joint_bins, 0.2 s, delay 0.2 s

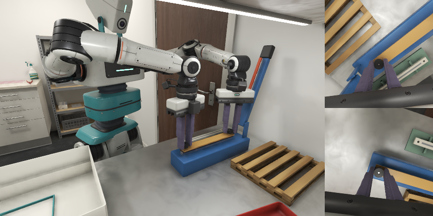R joints 106 16 -112 79 -71 76 -108, 516 -71 104, 0 0 -100, 25 97 0, 27. L joints 105 10 -123 51 -59 78 -22, 608 134 104, 0 0 -100, -82 -58 0, 26. Torso joints 374. Base. Camera 759 -511 398, -58 75 -31, 79 61 -1

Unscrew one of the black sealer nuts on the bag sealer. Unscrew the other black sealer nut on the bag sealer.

134 125 117 128 137 121 210 72 124 130 137 128 119 131 46 82 129 128 128 128
